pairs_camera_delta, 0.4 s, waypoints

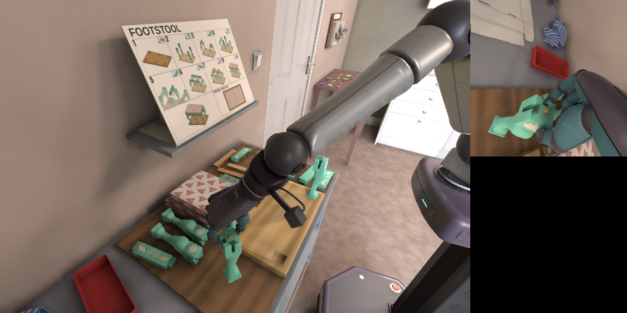R -18 176 518, -3 72 70, -95 21 -25, 19, tips 12 23 124, 18 69 126, 7 45 63, -10 43 56, -22 42 51. Base. Camera 659, 1 -84 -55

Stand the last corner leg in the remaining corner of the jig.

position x=+31 y=-17 z=+9 rotation rx=-2.1 ry=+17.2 rz=+10.4 grip=-15 thumb thumb_x=+7 thumb_y=+35 thumb_z=-12 index index_x=+3 index_y=-33 index_z=-14 middle middle_x=+0 middle_y=+0 middle_z=+0 ring ring_x=+0 ring_y=+0 ring_z=+0 little little_x=+0 little_y=+0 little_z=+0 | base forward=+0 left=+0 turn_left=+0.0
